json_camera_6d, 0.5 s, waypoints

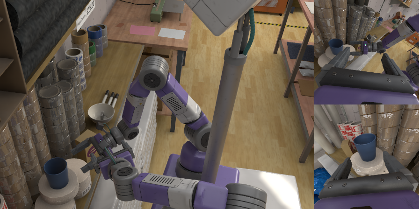R -299 215 1308, -82 52 -23, -53 -55 64, 94. L -155 151 1090, -34 -25 90, 90 -37 24, 94. Camera 1224, 4 -77 -63
{"right": {"position": [-0.299, 0.215, 1.308], "rotation": [-0.209, -0.647, -0.734, -0.532, -0.555, 0.640], "gripper": 0.094}, "left": {"position": [-0.155, 0.151, 1.090], "rotation": [-0.272, -0.895, -0.352, 0.898, -0.368, 0.240], "gripper": 0.094}}

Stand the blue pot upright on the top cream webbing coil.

{"right": {"position": [-0.292, 0.209, 1.309], "rotation": [-0.210, -0.648, -0.732, -0.533, -0.552, 0.641], "gripper": 0.094}, "left": {"position": [-0.155, 0.151, 1.090], "rotation": [-0.272, -0.895, -0.352, 0.898, -0.368, 0.241], "gripper": 0.094}}
